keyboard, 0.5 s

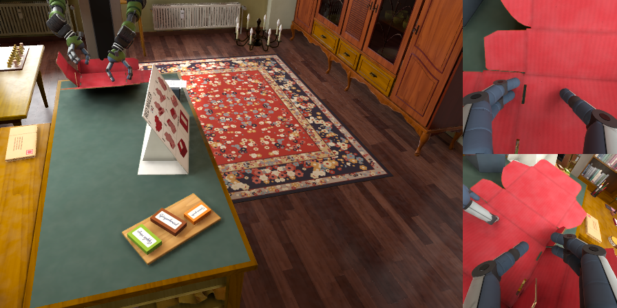R -727 832 1799, 43 53 -73, -59 -45 -67, 35, tips 0 -27 145, 12 26 147, -12 26 147. L -540 920 1805, 21 81 -54, -96 7 -27, 67, tips 0 41 145, 12 -39 147, -12 -48 146. Base. Camera 942, 4 61 79, 100 -6 0

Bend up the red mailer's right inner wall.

R> d22 f24 s13 i10 e16 l3 L> x4
